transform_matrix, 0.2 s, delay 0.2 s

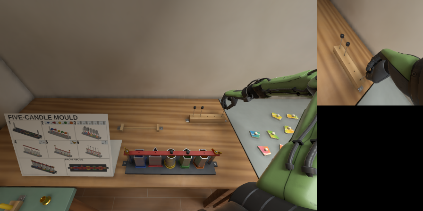R 481 -596 907, 0 0 -100, 100 8 0, 5, tips 15 38 124, 24 59 125, 6 56 125, -10 40 60. Base. Camera 127 -31 1430, 67 -27 -69, -37 -93 0
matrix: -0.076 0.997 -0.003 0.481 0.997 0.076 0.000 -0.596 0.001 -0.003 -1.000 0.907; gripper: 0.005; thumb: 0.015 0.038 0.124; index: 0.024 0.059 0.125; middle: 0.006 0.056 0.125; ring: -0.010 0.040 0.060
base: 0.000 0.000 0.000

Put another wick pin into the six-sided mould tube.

matrix: -0.077 0.997 -0.003 0.481 0.997 0.077 0.003 -0.596 0.003 -0.002 -1.000 0.913; gripper: 0.000; thumb: 0.016 0.051 0.119; index: 0.023 0.051 0.122; middle: 0.006 0.050 0.122; ring: -0.010 0.038 0.059
